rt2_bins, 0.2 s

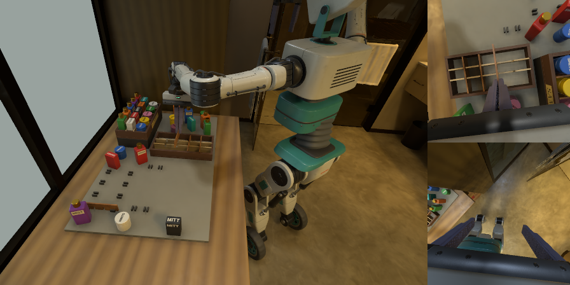R 362 -87 442, 0 0 -100, 0 -100 0, 128. L 287 524 87, -18 13 -98, 59 81 0, 3. Base. Camera -470 880 664, 64 -47 -61, -55 -83 6

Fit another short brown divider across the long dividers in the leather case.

0 128 128 128 128 128 128 0 133 123 127 128 128 128 255 128 128 128
